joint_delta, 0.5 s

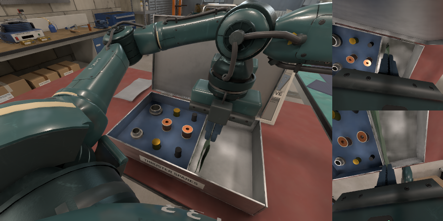R joints 116 -5 -90 92 -64 86 -102, 312 121 175, 0 0 -100, 31 -95 0, 2. L joints 103 38 -85 95 95 -101 75, 490 176 174, 11 4 -99, 30 -95 -1, 2. Torso joints 281. Base. Head 43 40. Camera 91 58 418, 56 52 -64, 68 -73 0

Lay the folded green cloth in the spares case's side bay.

R469487469515467464515501 L462521488533467536503501 B500500500 E500500
